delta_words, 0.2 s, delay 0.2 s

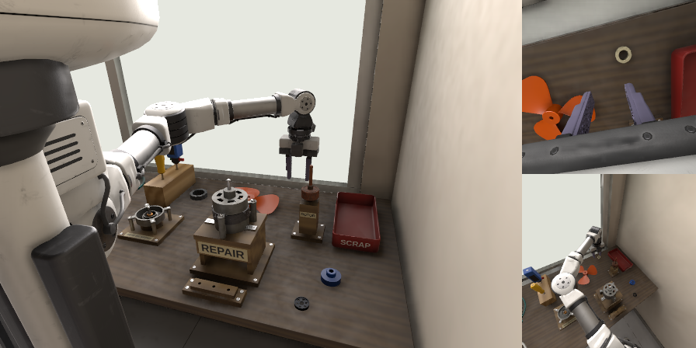R 104 380 837, -1 100 0, 96 0 -29, 45. Base. Camera 471, -1 41 91, 100 3 0

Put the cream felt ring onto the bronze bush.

R right 40 down 43 away 23 tipaway 0 B500500500
